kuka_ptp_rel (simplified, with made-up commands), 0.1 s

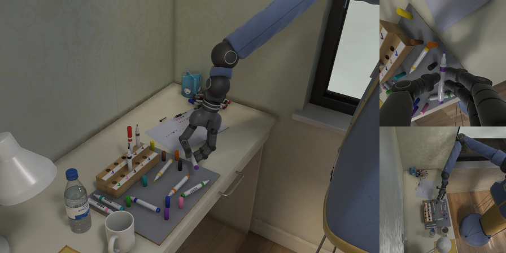R joints 80 58 -117 111 -40 -14 -87, 644 -302 80, 17 25 -95, -73 -62 -29, 9, tips 0 -16 177, 15 15 178, -15 15 179. Torso joints 864. Base. Camera 151 670 922, 39 -74 -56, -88 -48 3

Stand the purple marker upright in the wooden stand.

PTP_REL {A1 -1.70, A2 1.34, A3 1.82, A4 0.41, A5 2.69, A6 0.38, A7 6.77}
GRIP(0.0)
